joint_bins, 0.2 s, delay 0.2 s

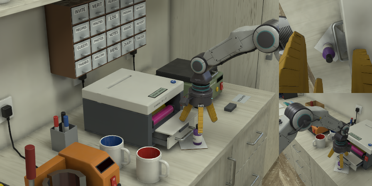R joints 1 49 79 52 89, 569 -7 943, 1 0 -100, 100 0 1, 101. Torso joints 527. Camera -85 1383 1731, 50 -77 -39, -84 -54 -1

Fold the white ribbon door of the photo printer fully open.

128 122 126 135 128 253 128
